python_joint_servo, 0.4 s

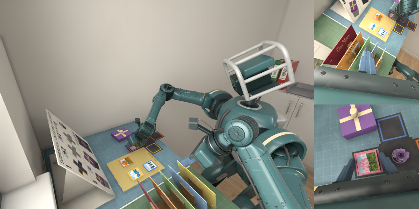R joints 102 18 -114 85 -107 94 128, 557 -172 19, 30 -53 -79, -88 -48 -1, 64. L joints 75 59 -28 120 -81 101 14, 407 225 245, 43 -42 -80, -70 -71 -1, 0. Torso joints 246. Base. Camera 576 591 624, -18 -89 -42, -98 18 3
right.servo_j([1.781, 0.314, -1.985, 1.491, -1.871, 1.635, 2.241])
right.gripper.move(0.064)
left.servo_j([1.302, 1.030, -0.486, 2.092, -1.422, 1.758, 0.249])
left.gripper.move(0.000)
torso.move(0.246)
base.move(0.000, 0.000, 0.000)

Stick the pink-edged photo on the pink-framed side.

right.servo_j([1.790, 0.316, -1.979, 1.493, -1.865, 1.642, 2.236])
